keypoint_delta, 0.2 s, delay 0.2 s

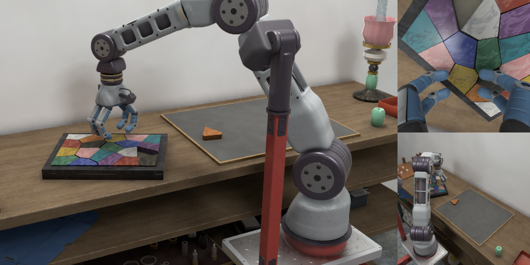R -231 574 1384, 0 100 0, -66 -1 -75, 51, tips 19 -33 133, 18 34 133, -18 34 133, -18 -33 133. Camera 620, 0 38 93, 100 -1 0

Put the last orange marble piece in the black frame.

R503494500504501504497501497t500496504i500503504m500503504r500497504
